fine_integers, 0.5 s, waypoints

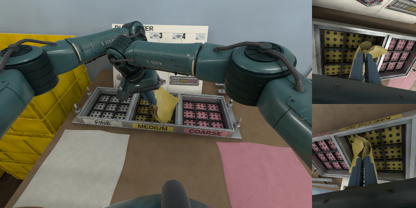R 509 61 104, 14 -35 -92, 8 94 -34, 4. L 605 56 105, -2 -36 -93, -3 -93 36, 6. Base. Head 6 43. Camera 112 8 464, 73 7 -68, 10 -100 0
50866,6084,10424,808,29361,-5307,394,60519,5638,10506,27754,-492,-241,613,0,0,0,986,7507

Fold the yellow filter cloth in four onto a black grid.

50966,7099,9624,692,29353,-5082,631,60620,6653,9706,27841,-490,-256,693,-3,9,0,980,7507
